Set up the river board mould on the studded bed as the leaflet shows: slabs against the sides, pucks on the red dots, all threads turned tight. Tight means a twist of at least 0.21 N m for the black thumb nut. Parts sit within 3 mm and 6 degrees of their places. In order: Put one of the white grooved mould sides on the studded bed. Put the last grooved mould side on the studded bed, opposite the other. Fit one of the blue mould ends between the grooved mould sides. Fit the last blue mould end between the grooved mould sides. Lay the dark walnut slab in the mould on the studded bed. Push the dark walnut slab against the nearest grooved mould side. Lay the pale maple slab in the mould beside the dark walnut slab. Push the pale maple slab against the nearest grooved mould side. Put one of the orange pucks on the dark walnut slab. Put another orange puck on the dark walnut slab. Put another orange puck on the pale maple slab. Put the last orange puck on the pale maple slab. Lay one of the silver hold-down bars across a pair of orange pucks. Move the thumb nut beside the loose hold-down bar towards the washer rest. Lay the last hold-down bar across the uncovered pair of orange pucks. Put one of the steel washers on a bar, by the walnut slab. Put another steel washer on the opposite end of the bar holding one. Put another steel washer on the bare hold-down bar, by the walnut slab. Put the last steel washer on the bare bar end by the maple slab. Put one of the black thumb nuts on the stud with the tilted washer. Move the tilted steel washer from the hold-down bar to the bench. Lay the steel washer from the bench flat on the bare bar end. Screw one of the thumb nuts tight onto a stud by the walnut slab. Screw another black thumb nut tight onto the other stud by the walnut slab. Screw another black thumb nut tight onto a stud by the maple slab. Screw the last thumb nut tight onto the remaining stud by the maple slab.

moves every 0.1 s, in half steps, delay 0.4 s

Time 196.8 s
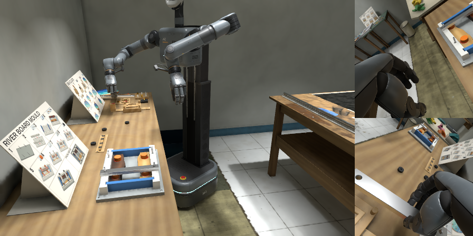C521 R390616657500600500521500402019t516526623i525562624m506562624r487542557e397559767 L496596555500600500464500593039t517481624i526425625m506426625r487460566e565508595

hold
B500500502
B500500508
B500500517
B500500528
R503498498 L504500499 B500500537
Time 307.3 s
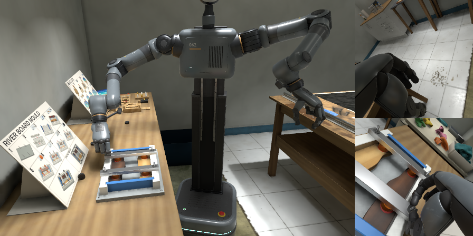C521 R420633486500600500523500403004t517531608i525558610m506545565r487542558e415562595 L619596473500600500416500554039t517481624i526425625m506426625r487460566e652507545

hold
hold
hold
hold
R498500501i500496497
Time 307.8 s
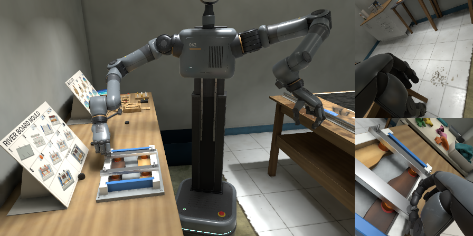C521 R420633486500600500523500403004t517531608i525558610m506545565r487542558e416562595 L619596473500600500416500554039t517481624i526425625m506426625r487460566e652507545

Rt501502499i500498499
Rt500499500i500501500
hold
Rt500498500i500502500
Rt500497500i500503500
Rt500495500i501504500
Rt500497500i501506500m500499504r500499504
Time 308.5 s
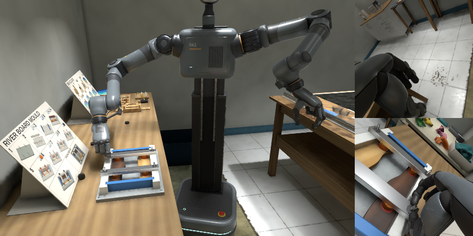C521 R420633486500600500523500403004t517531608i525558609m506545565r487542558e415562595 L619596473500600500416500554039t517481624i526425625m506426625r487460566e652507545

Rt500499500m500500506r500498506
Ri500502500m500500506r500498506
Rm500500505r500499504
R500482500m500499504r500500503
R501458502
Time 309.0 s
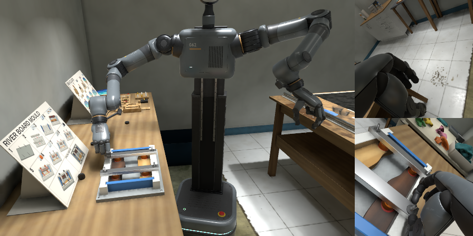C521 R420633486500600500523500403011t517527608i526565609m506544569r487541561e415562595 L619596473500600500416500554039t517481624i526425625m506426625r487460566e652507545

R496434512m500500501
R493416529500498500500
R488410551499492498500
R481418573499488498500
R478430579502486499500
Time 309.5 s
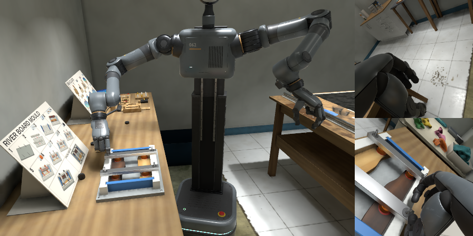C521 R420625487500600500523500403011t517527608i526565609m506544575r487540566e414558597 L619596473500600500416500554039t517481624i526425625m506426625r487460566e652507545

R480440578502486499500
R484452566502490499500
R491462552502492499500e511458543
R493468543502494499500e511518553
R489474538502496499500
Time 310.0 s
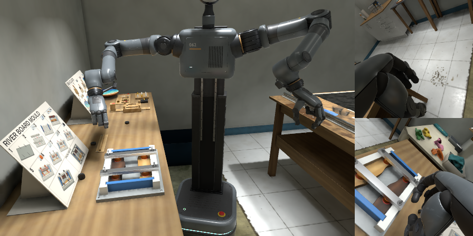C521 R415604505500600499532499405011t517527608i526565609m506544575r487540566e410531613 L619596473500600500416500554039t517481624i526425625m506426625r487460566e652507545

R490482528
R494492516
R498498504
hold
hold
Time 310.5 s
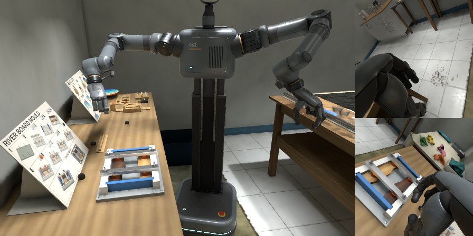C521 R414596516500600499538499407011t517527608i526565609m506544575r487540566e413530624 L619596473500600500416500554039t517481624i526425625m506426625r487460566e652507545

B500500499
B501500494
B501500486
B502500476
R498500501 L497500499 B503500467
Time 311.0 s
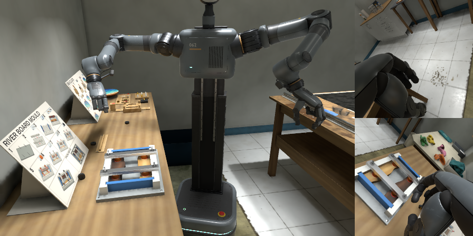C521 R413596516500600500537500407011t517527608i526565609m506544575r487540566e413530625 L619596473500600500416500554039t517481624i526425625m506426625r487460566e652507545

B504500460
R497502502 B505500454
B505500447
L499500498 B506500441
B506500436
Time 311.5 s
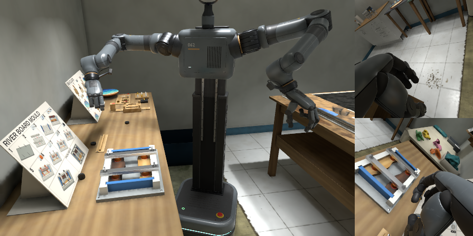C521 R405596528500600500528500404011t517527608i526565609m506544575r487540566e415530636 L605596465500600500422500562039t517481624i526425625m506426625r487460566e645507533

B507500431
R499500503 L498500501 B507499426
B508499422
L498498501 B508499421
B508499420
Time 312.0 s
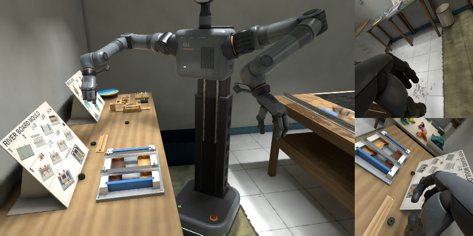C521 R389596558500600500506500400011t517527608i526565609m506544575r487540566e424531660 L570596450500600500438500579039t517481624i526425625m506426625r487460566e624507508

B508499418
B508499418
B508499419
B508499422
B507499424
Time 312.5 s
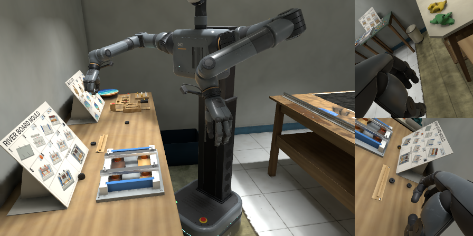C521 R380596602500600500475500403011t517527608i526565609m506544575r487540566e444531689 L519596444500600500465500594039t517481624i526425625m506426625r487460566e588507483

B507499428
B506499432
B506499438
B506499443
R499500498 L502500499 B505499449
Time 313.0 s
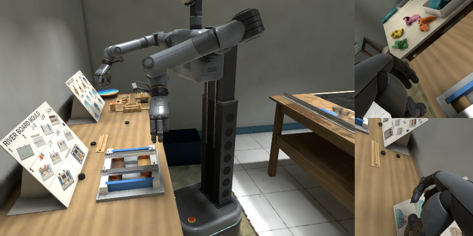C521 R384596645500600500448500415011t517527608i526565609m506544575r487540566e471531710 L471596454500600500494500600039t517481624i526425625m506426625r487460566e548507470

B504499456
B503499464
L503500498 B503499472
R501498497 B502499479
B501499487
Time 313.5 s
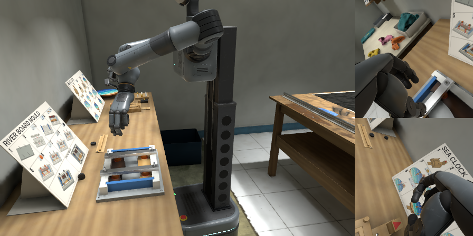C521 R394596674500600500431500428011t517527608i526565609m506544575r487540566e493531719 L439596469500600500515500599039t517481624i526425625m506426625r487460566e518507468

L502500499
hold
L502500499
hold
R499500498
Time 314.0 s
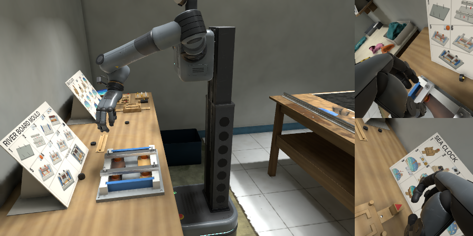C521 R399596683500600500426500433011t517527608i526565609m506544575r487540566e500531721 L430596475500600500522500598039t517481624i526425625m506426625r487460566e509507469

hold
hold
hold
L487504523500498500500t500502500i500498500m500497500 B500500500
L468508550500494500500
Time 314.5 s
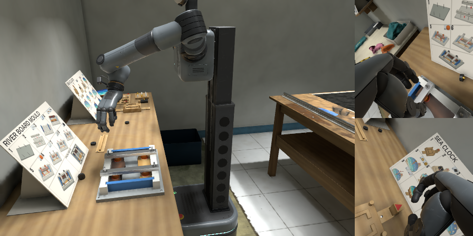C521 R399596682500600500426500432011t517527608i526565609m506544575r487540566e500530721 L430596475500600500522500598039t517481624i526425625m506426625r487460566e509507469

L450510574500490500500
L438512591500488500500
L433516602500486500500
L433516606500482500500e375514558
L433516606500482500500
L432514607500482500500
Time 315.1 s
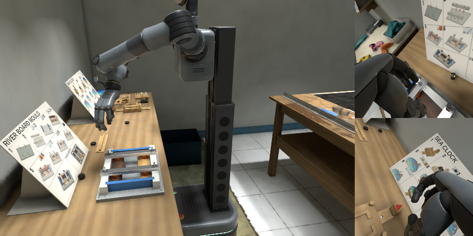C521 R399596682500600500426500432011t517527608i526565609m506544575r487540566e500530721 L422598487500600501516500599043t517483624i526423625m506423625r487460566e490508473

L433516606500482500500
L432520605500482500500
L435534601501484502500
L444552592501486502500
L460576567501488502500
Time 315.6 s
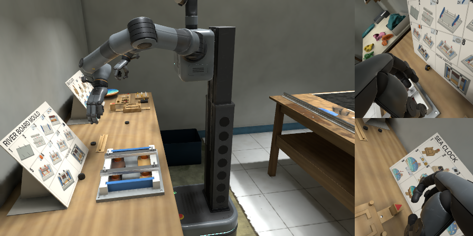C521 R399596682500600500426500432011t517527608i526565609m506544575r487540566e500530721 L403602515500600500499500600043t517483624i526423625m506423625r487460566e459515492

L475592538
L488590515501498502500
L496578501
L499562496
L501544497
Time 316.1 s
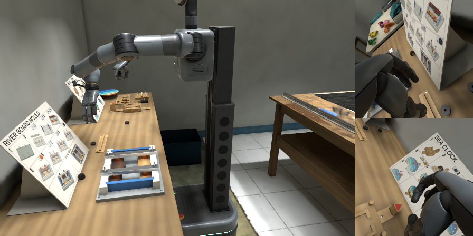C521 R399596683500600500426500433011t517527608i526565609m506544575r487540566e500530721 L388617539501600500485500599043t517483624i526423625m506423625r487460566e445532516

L502522499
L502506499
hold
hold
L501526497
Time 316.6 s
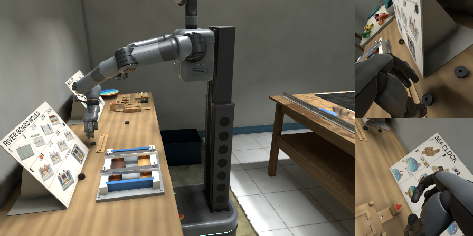C521 R399596682500600500426500432011t517527608i526565609m506544575r487540566e500530721 L387634540500600500484500599043t517483624i526423625m506423625r487460566e444541521

L501550497498500501500
L502554499
L499542498
L501524497
hold
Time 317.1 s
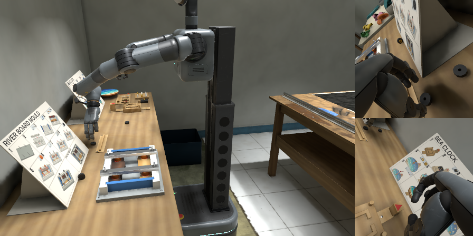C521 R399596682500600500426500432011t517527608i526565609m506544575r487540566e500530721 L388638539500600500484500599043t517483624i526423625m506423625r487460566e445545523

hold
hold
Lt500497500i500503500m500503500
Lt500494500i500505500m500505500
Lm500505500
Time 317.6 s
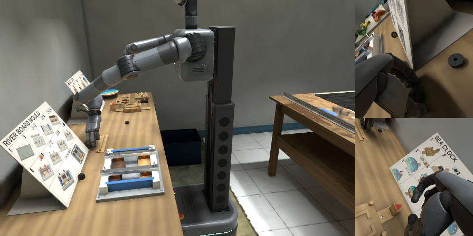C521 R399596682500600500426500432011t517527608i526565609m506544575r487540566e500530721 L388646539500600500485500599043t517483624i526423625m506423625r487460566e445548525

Lt500496500i500505500m500505500
Lt500496500i500505500m500505500
Lt500496500i500505500m500505500
Lt500496500i500505500m500505500
Lt500496500i500505500m500505500
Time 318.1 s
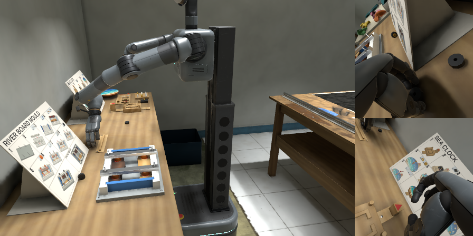C521 R399596682500600500426500432011t517527608i526565609m506544575r487540566e500530721 L388646539500600500485500599032t517477624i526429625m506428625r487460566e445548525

Lt500496500i500505500m500505500
Lt500499500i500501500m500501500
Lt501495499i500502499m500501499r500500499
Lt501490497i500503498m500503498r500500497
L500496500t501489497i500505499m500504498
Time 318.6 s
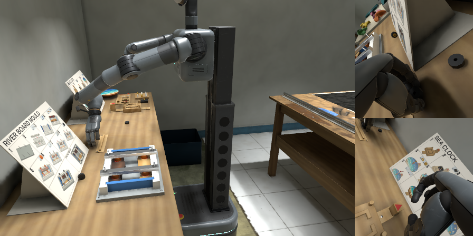C521 R399596682500600500426500432011t517527608i526565609m506544575r487540566e500530721 L388646539500600500485500599021t516474624i525435625m506436625r487460566e445548525

L500476500r500500497
L500450500i499507499m500505499r500500497
L503422498m500506498r500500497
L506404491r500500497
L517400472500492500500
L534412449501486497500m500505498r500499497
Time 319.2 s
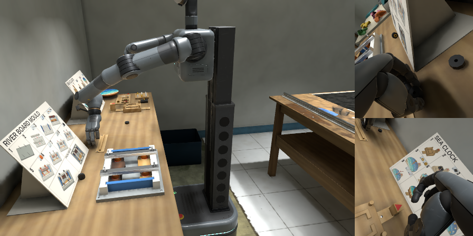C521 R399596682500600500426500432011t517527608i526565609m506544575r487540566e500530721 L387642539499600500484500599020t517472623i525435625m506435624r487460563e445545523

L549442425501478497500
L558470409499474498500
L564490400499470498500i500505498r500499499
L564500398502468499500
L565502399502468499500
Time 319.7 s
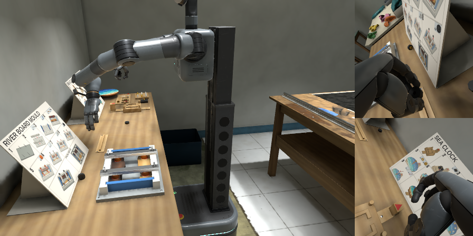C521 R399596683500600499426500432011t517527608i526565609m506544575r487540566e500530721 L393618531499600500478500597020t517472623i525436625m506436624r487459558e449528506

L563500403499470498500
L558502409499474498500
L551506418499478498500
L544514433499482498500
L535522448499488498500t501493498i500504499m500503499r500499499
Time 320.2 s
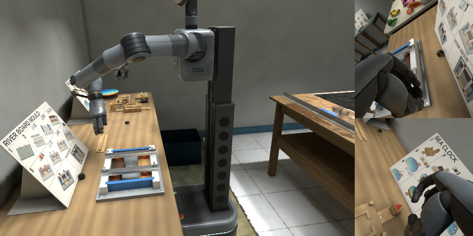C521 R399596682500600500426500432011t517527608i526565609m506544575r487540566e500530721 L410616504499600500451499587020t517472623i525436624m506436624r487458557e464524486

L519528471500494500500r500499500
L507532488e497506502
L499520498e493506504
Le498504501
hold
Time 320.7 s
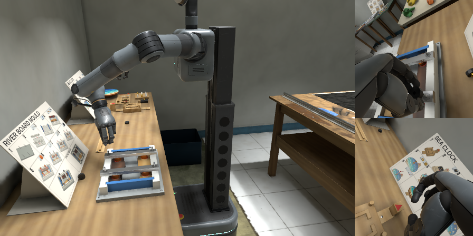C521 R399596682500600500426500432011t517527608i526565609m506544575r487540566e500530721 L423620486500600500437500578020t517473623i525436624m506436624r486457556e473524478

hold
L502500499
L503504501
L503508501
L501512502
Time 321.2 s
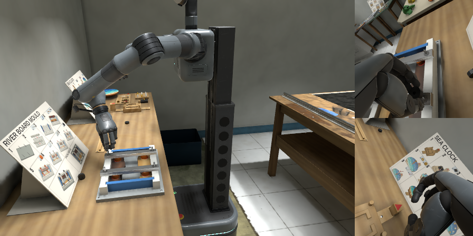C521 R399596682500600500426500432011t517527608i526565609m506544575r487540566e500530721 L423623485500600500437500578020t517473623i525436624m506436624r486457557e472525479

L501512502
L500512500
L500510500
L502510499
L502512499
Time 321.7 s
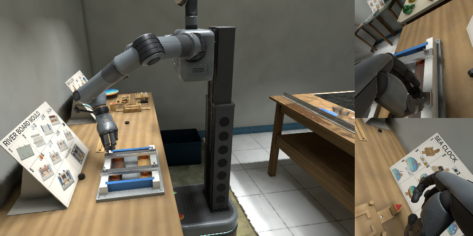C521 R399596682500600500426500432011t517527608i526565609m506544575r487540566e500530721 L423625486500600500437500578020t517473623i525436624m506436624r486457557e472526479

L500512500
L500512500
L502512499t500491498
L502498499t501490498i500505499m500503499
hold
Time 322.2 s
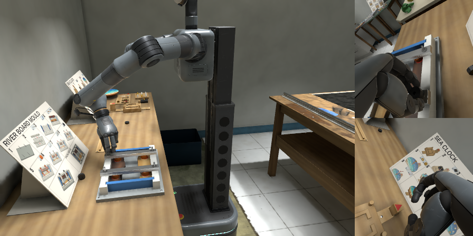C521 R399596682500600500426500432011t517527608i526565609m506544575r487540566e500530721 L423628486500600500437500578020t517473623i525436624m506436624r486457557e471528480

hold
hold
hold
hold
L504500495t500495499i500502499m500502499
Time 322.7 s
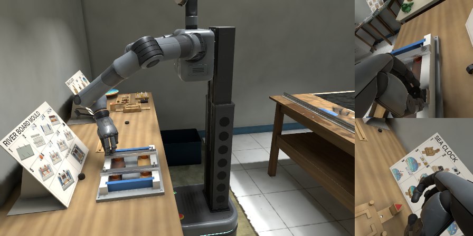C521 R399596682500600500426500432011t517527608i526565609m506544575r487540566e500530721 L423629486500600500437500578020t517473623i525436624m506436624r486457557e471528480

L509500492t499500500i500501500m500501500
L513500487t500501500i500499500m500499500
L516500485i500497500m500497500
Lt500498499i500496500m500496500
Lt500496499i500496500m500496500
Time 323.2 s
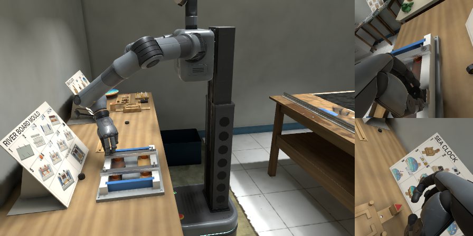C521 R399596682500600500426500432011t517527608i526565609m506544575r487540566e500530721 L423628485500600500437500578021t516474623i525436624m506437624r486457557e472528479

L506502494t500497499i501493500m500493500r500501504
Lr500501505
L508502497r500501505
L514502500t500494499r500501505
L523502502t500493499r500501504
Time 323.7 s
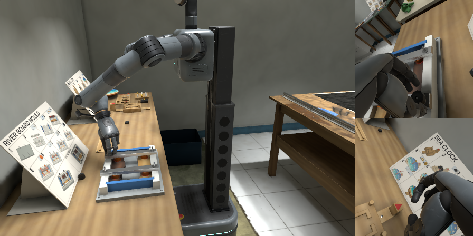C521 R399596683500600500426500433011t517527608i526565609m506544575r487540566e500530721 L425628484499600500437500578035t517483624i525432624m506432624r486457557e473527478

L528502496t500491499r500501503
L528502488r500501502
L523500477t501489499
L513500470t503489499
L500500467t504490500
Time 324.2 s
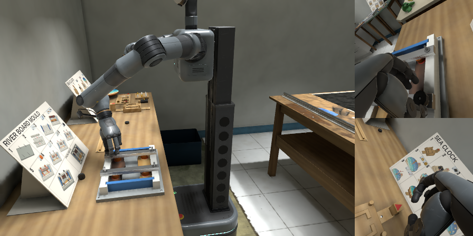C521 R399596682500600500426500432011t517527608i526565609m506544575r487540566e500530721 L428629484500600500437500578042t517486623i526427624m506428624r487459565e475527477

L487500470
L477500479t504498501
L471500493t500503501
R502500503 L471500507t499505500
L477500515t499506500
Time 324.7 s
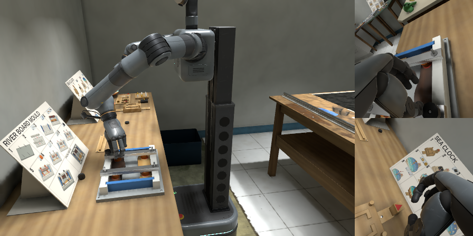C521 R399596682500600500426500432011t517527608i526565609m506544575r487540566e500530721 L432629478500600500437500578031t516474623i526427624m506427624r487460567e478526475

R500500500 L482500524t498508500
L490500528t497511501
L502500532t495513501
L512500533t494512501
L523500528t491511501
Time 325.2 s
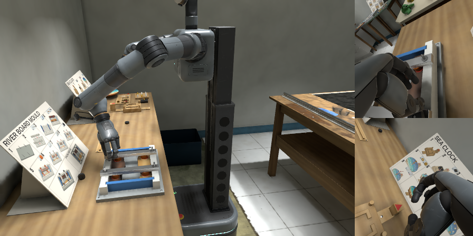C521 R399596682500600500426500432011t517527608i526565609m506544575r487540566e500531721 L425629477500600499437500577027t520471622i526427624m506427624r487460567e474528477

R503498501 L532500515t491505500
L532500498t494500500
L526500488t500495500
L518502481t503493500
L511500476t504492500
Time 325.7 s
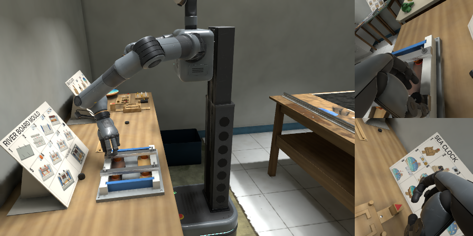C521 R399596683500600500426500433011t517527608i526565609m506544575r487540566e500530721 L426629484500600499437500577043t516487624i526427624m506427624r487460567e474527477

L500500471t505491500
L489500469t506491500
L476500475t508493500
L468502488t507498500
L469502504t504501500
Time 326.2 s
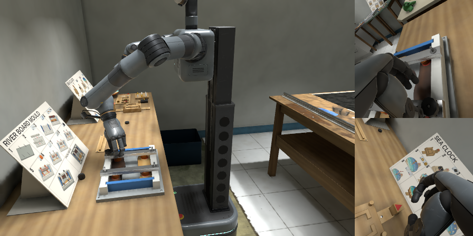C521 R399596683500600500426500433011t517527608i526565609m506544575r487540566e500530721 L432629480500600500437500578040t512484624i526427624m506427624r487460567e478526475

L475500517
R502500503 L484498523t500504500
L493498526t498506500
L503500527t495508501
L510500527t493508501
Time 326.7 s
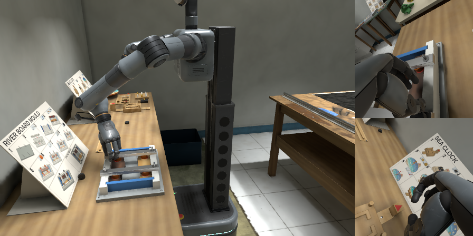C521 R398596682500600500426500432011t517527608i526565609m506544575r487540566e500530721 L426629477500600500437500577030t521474623i526427624m506427624r487460567e475528477

L521500525t492508501
L532500520t489506500
L535500503
L531500489t493496499
L522502478t497494500
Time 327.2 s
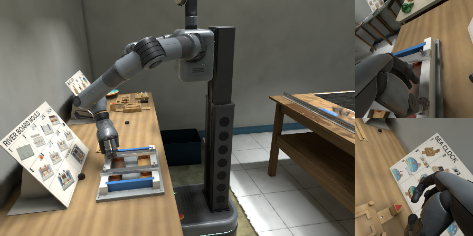C521 R398596682500600500426500432011t517527608i526565609m506544575r487540566e500530721 L424629482499600500436500577037t524480624i526427624m506427624r487460567e474528478

R498500497 L513502472t499494500
L499500469t502493500e503494498
L490500473t504495500
L478500481t506496500
L470500491t507499500
